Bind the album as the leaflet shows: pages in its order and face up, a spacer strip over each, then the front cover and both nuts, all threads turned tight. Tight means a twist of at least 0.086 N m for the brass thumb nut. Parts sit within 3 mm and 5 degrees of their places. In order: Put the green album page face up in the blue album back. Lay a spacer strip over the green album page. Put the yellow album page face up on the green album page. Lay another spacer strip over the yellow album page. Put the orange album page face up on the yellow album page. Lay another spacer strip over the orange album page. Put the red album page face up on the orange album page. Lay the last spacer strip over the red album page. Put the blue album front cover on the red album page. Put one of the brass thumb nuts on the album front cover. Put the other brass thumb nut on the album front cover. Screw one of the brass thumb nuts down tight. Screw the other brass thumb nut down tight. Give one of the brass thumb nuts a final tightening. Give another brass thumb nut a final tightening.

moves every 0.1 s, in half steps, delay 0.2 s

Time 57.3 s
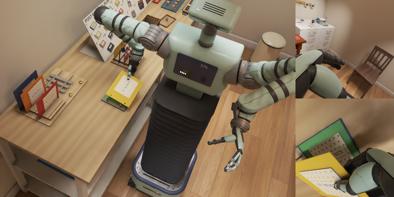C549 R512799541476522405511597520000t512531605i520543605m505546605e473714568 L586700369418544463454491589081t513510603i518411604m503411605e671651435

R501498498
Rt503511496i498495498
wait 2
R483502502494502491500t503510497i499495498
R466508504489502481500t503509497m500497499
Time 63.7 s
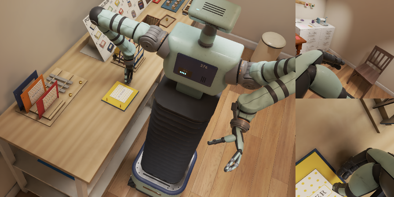C549 R510814552487565425542572555014t513526604i520552606m506555605e468709560 L586700369418544463454491589081t513510603i518411604m503411605e671651435

R445466480482448517500t500495500i500505500m500504500
R430476489480436520500
R424480494481430521500
R422480493481430521500t500499500
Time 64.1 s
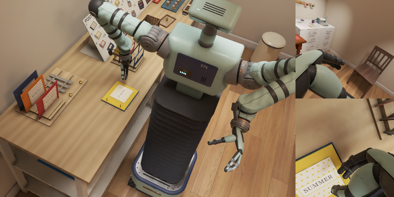C549 R501804548506558418517580558023t513521604i520557605m506557605e468693557 L586700369418544463454491589081t513510603i518411604m503411605e671651435

R419480494481430521500
R418482492481430521500
R415486493479432521500
R412488493476432522500
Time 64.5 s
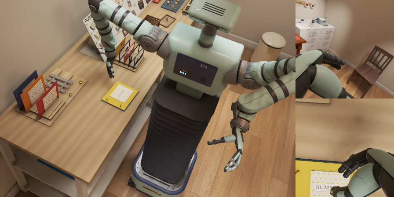C549 R486800547537551422480586547027t513519604i520559605m506559605e469687555 L586700369418544463454491589081t513510603i518411604m503411605e671651435

R408492492475434523500
R402496493475434523500
R395502495473434525500
R391508497471438525500
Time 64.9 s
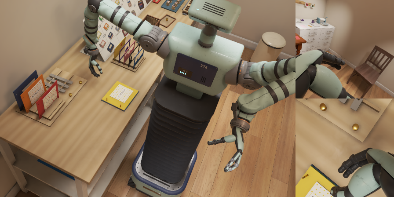C549 R467798547565548441449585512027t513519604i520559605m506559605e468689554 L586700369418544463455491589081t513510603i518411604m503411605e671651435

R396510498472440529500
R403512499475442536500
R417510500480444543500
R432510500482448549500
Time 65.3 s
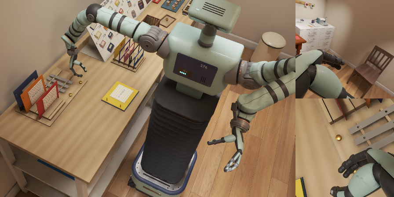C549 R443800547579552467439571466027t513519604i520559605m506559605e466705555 L586700369418544463455491589081t513510603i518411604m503411605e671651435

R445508503486454555500
R455508506491458558500
R466506509491462561500
R473506509491464561500
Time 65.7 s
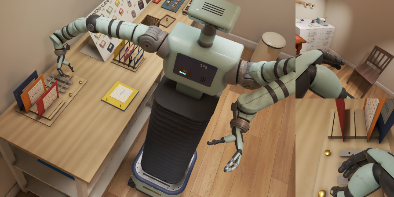C549 R425804549561579491439539430027t513519604i520559605m506559605e466717554 L586700369418544463455491589081t513510603i518411604m503411605e672651435

R476506509492466560500
R477506507493470558500e503492515
R481506508495474549500e503502512
R487504507496480538500
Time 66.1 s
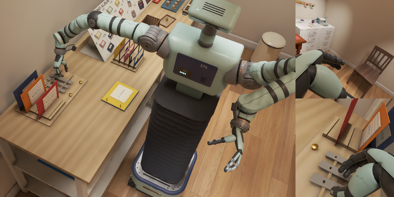C549 R417807551526597497449511415027t513519604i520559605m506559605e467713557 L586700369418544463454491589081t513510603i518411604m503411605e671651435

R493500502497490520500
hold
hold
hold
